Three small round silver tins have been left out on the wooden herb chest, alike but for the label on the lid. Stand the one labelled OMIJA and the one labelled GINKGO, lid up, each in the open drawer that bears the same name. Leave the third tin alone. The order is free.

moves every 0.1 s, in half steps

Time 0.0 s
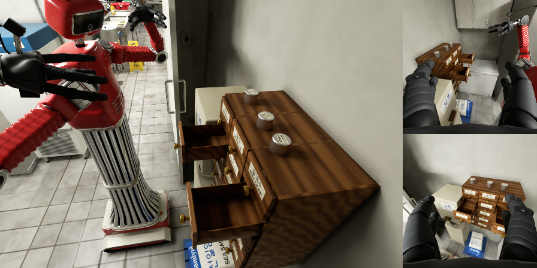C541 R439549358582527550553498415126t518426647i518574647m482574647r482426647e356607328 L439549498535518408406504465126t518574647i518426647m482426647r482574647e429611587

R500498500 L500498500
R510500503499502502500t500504500i500496500m500496500r500504500
R526504506500504504500t500507500i500493500m500493500r500507500
R549508511499508506500t500510500i500490500m500490500r500510500
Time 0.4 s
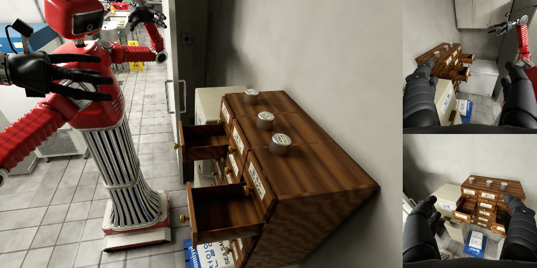C541 R443550358583529549551499414121t518432647i518568647m482568647r482432647e357606327 L439549498535518408406504465126t518574647i518426647m482426647r482574647e429611587

R570512516498512508500t500510500i500490500m500490500r500510500
R588516520498516511500t500509500i500490500m500490500r500510500
R600520524497518512500t500507500i500489500m500489500r500511500
R604520525497518512500t500505500i500489500m500489500r500511500
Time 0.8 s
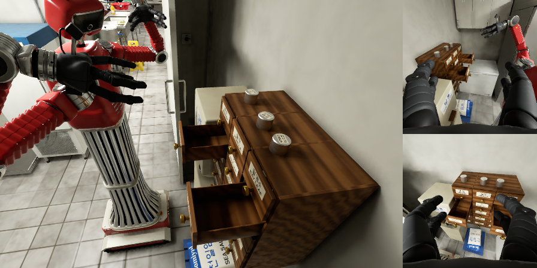C541 R462554363585537539541501409097t518443647i518555647m482555647r482445647e362598325 L439549498535518408406504465126t518574647i518426647m482426647r482574647e429611587

R605520523497518512500t500505500i500489500m500489500r500511500e570456484
R605520523497518512500t500506500i500489500m500489500r500511500e583462486
R605520523497518512500t500507500i500489500m500489500r500511500e594466491
R608522525497520512500t500508500i500496500m500496500r500504500e609470497
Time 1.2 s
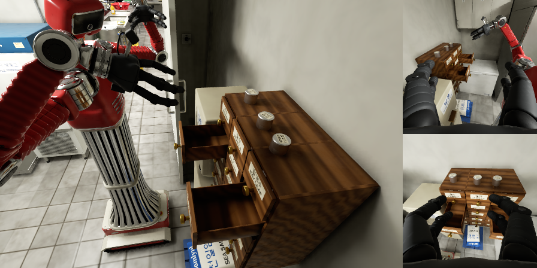C541 R482558367585544529531503405079t518449647i518544647m482544647r482456647e379589322 L439549498535518408406504465126t518574647i518426647m482426647r482574647e429611587

R607520524496520511500t500509500i500496500m500496500r500504500e618480505
R607520524496520511500t500509500i500497500m500497500r500503500
R607520524497520512500t500501500i500492499m500492499r500508499
R607520524497520512500t500514498i500474495m500474495r500526495
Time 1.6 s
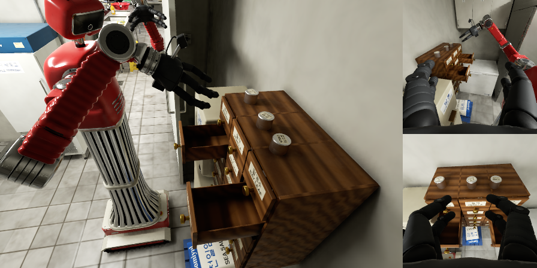C541 R504564371583553516518503402065t518458647i518539647m482539647r482461647e406586325 L440549498535518408406504465126t518574647i518426647m482426647r482574647e429611587

R607520524497520512500t500502500i500500499m500500499r500500499
R607520524497520512500i500506501m500506501r500494501e618498552
R605520523496518511500e605488558
R599518522496518511500
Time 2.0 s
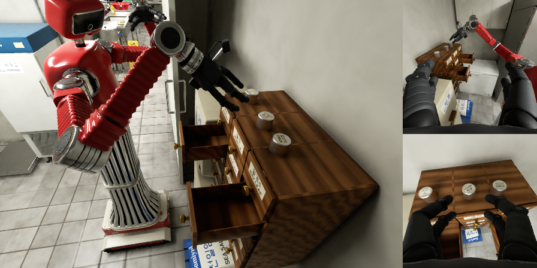C541 R526569376579561505505502400060t518461647i518537647m482537647r482463647e430586335 L440549498535518408406504465126t518574647i518426647m482426647r482574647e429611587

R589520518497516510500
R573520514499512506500i500501500m500501500r500499500
R557522506498508503500
R539520500
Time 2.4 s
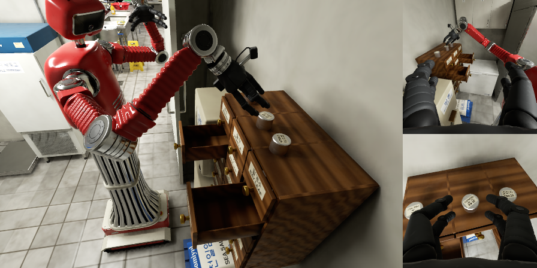C541 R544575379575566497496500400062t518461647i518538647m482538647r482462647e443585345 L440549498535518408406504465126t518574647i518426647m482426647r482574647e429611587

R524516498
R513508498
hold
R498498499
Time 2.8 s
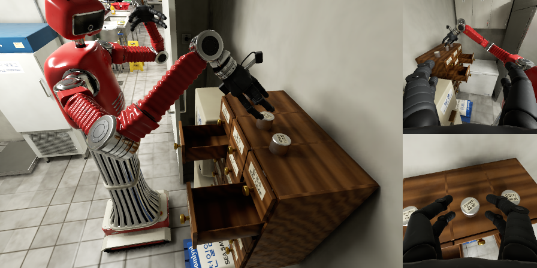C541 R547577379576565497496500400062t518461647i518539647m482539647r482461647e445586346 L440549498535518408406504465126t518574647i518426647m482426647r482574647e429611587

hold
hold
hold
hold
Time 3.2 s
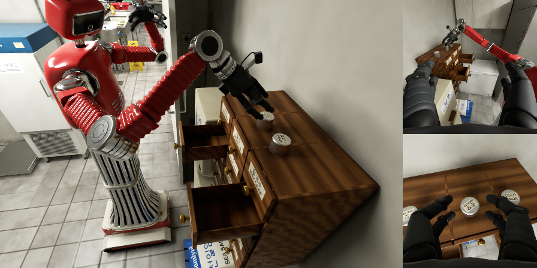C541 R547577379576565497496500400062t518461647i518539647m482539647r482461647e445586346 L440549498535518408406504465126t518574647i518426647m482426647r482574647e429611587

R497494501
hold
hold
hold
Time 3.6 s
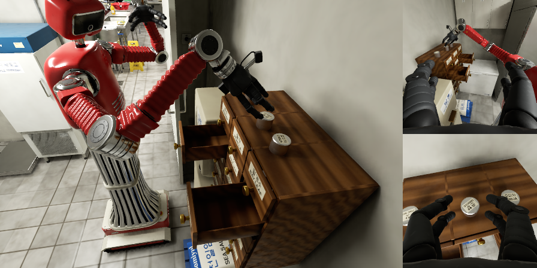C541 R546576379576565497496500400062t518461647i518539647m482539647r482461647e445586346 L440549498535518408406504465126t518574647i518426647m482426647r482574647e429611587

R507510500
R517524499
R527534498
R528532496
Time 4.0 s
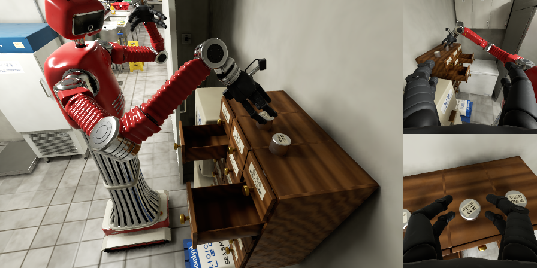C541 R551582378576565497496500400062t518461647i518539647m482539647r482461647e446587347 L440549498535518408406504465126t518574647i518426647m482426647r482574647e429611587

R523526497
R514518499
R506508501
hold
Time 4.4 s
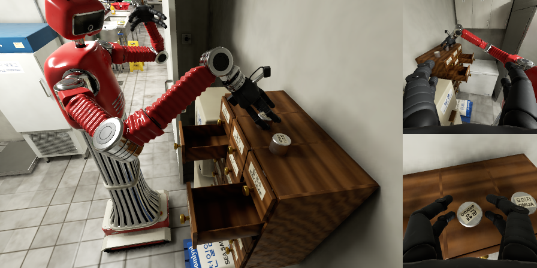C541 R554586378576565497496500400062t518461647i518539647m482539647r482461647e447589348 L440549498535518408406504465126t518574647i518426647m482426647r482574647e429611587

hold
hold
Rt500504500i500496500m500496500r500504500
Rt500507500i500493500m500493500r500507500
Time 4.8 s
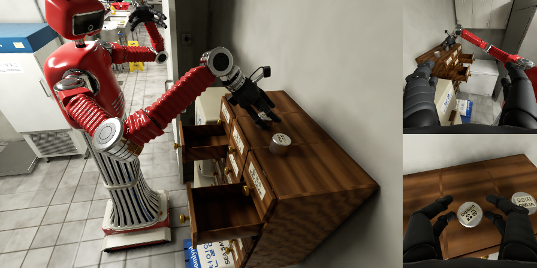C541 R554586378576565497496500400059t518462647i518537647m482537647r482463647e447589348 L440549498535518408406504465126t518574647i518426647m482426647r482574647e429611587

Rt500510500i500490500m500490500r500510500
R498496499t500504500i500497500m500497500r500503500
Rt500510498i500485497m500485497r500515497
Rt500522493i500469489m500469489r500531489
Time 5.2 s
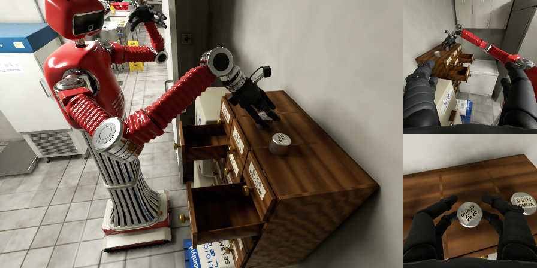C541 R554586378576565497496500400036t518473646i518525646m482529646r482471646e447589348 L440549498535518408406504465126t518574647i518426647m482426647r482574647e429611587

Rt500533485i500455477m500454477r500546477
Rt500524489i500467483m500457479r500543479
Rt500484506i500522509m500497501r500502501
Rr500502501
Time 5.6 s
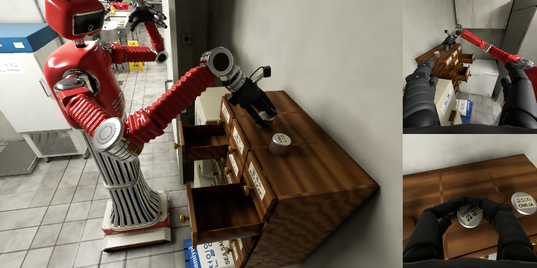C541 R554586378576565497496500400007t518485643i518508641m482529647r482471647e447589348 L440549498535518408406504465126t518574647i518426647m482426647r482574647e429611587

Rr500503501
Rt500494502m500494500
Rm500494499r500506500
R496490500t500498500i500503500m500495498r500504499
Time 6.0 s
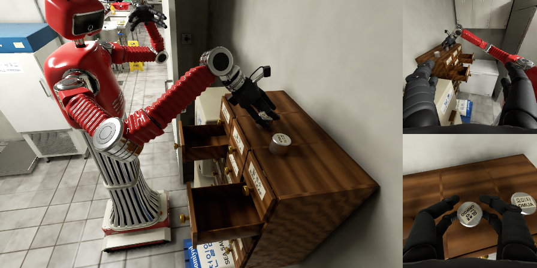C541 R554586378576565497496500400036t518474647i518526647m482529648r482470648e447589348 L440549498535518408406504465126t518574647i518426647m482426647r482574647e429611587

R492476498
R478460489r500505498
R461454476500498500500
R440462460500494500500m500495499r500506498
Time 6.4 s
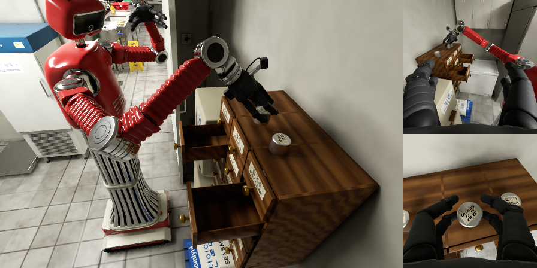C541 R549579375576565497497500400039t518472646i518528647m482530647r482470647e445587346 L440549498535518408406504465126t518574647i518426647m482426647r482574647e429611587

R424482443500492500500
R414494433500492500500m500494498r500506498
R415500431502492501500
R418506430502490501500m500493498r500507498
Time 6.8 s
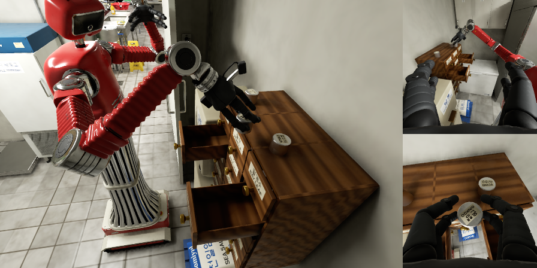C541 R532578362576565502503500400040t518472646i518528647m482529646r482471646e430588334 L440549498535518408406504465126t518574647i518426647m482426647r482574647e429611587

R424516429499490502500r500507499
R436530427499490502500
R452546425502490501500m500492499
R467562422502490501500
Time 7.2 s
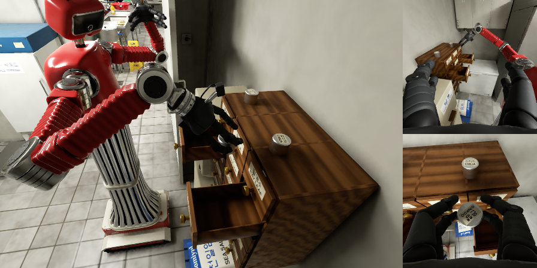C541 R520586346575565507510500400040t518472646i518528647m482529646r482471647e409588325 L440549498535518408406504465126t518574647i518426647m482426647r482574647e429611587

R482572429500492500500r500508499
R491570437500494500500
R495566441500494500500m500492499
R496554451500494500500r500509498
